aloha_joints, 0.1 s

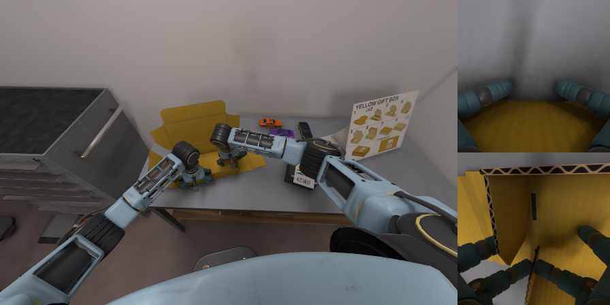R joints 57 21 -77 80 43 -90 -34, 522 -120 30, 20 -24 -95, -1 97 -24, 65, tips 19 -27 111, 19 54 127, -19 7 117, -19 -8 118. L joints 36 15 -55 86 39 -97 -35, 436 57 -2, -4 -1 -100, -7 100 0, 39, tips 19 28 112, 19 -27 112, -19 -26 110, -19 26 110. Torso joints 731. Base. Head -12 53. Camera 120 -15 623, 59 -13 -80, -21 -98 0
[0.626, 0.260, -0.968, 1.493, 0.682, -1.692, -0.611, 0.35, 0.019, 0.028, 0.112, 0.019, -0.027, 0.112, -0.019, -0.026, 0.110, -0.019, 0.026, 0.110, 0.996, 0.368, -1.349, 1.404, 0.745, -1.576, -0.592, 0.58, 0.019, -0.027, 0.111, 0.019, 0.054, 0.127, -0.019, 0.007, 0.117, -0.019, -0.008, 0.118, 0.731, 0.000, 0.000, 0.000, -0.214, 0.927]

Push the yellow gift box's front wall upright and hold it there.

[0.628, 0.251, -0.970, 1.464, 0.687, -1.685, -0.621, 0.35, 0.019, 0.028, 0.112, 0.019, -0.028, 0.112, -0.019, -0.028, 0.112, -0.019, 0.028, 0.112, 0.993, 0.343, -1.382, 1.370, 0.706, -1.581, -0.577, 0.56, 0.019, -0.028, 0.111, 0.019, 0.051, 0.129, -0.019, -0.001, 0.112, -0.019, 0.001, 0.112, 0.729, 0.000, 0.000, 0.000, -0.214, 0.926]
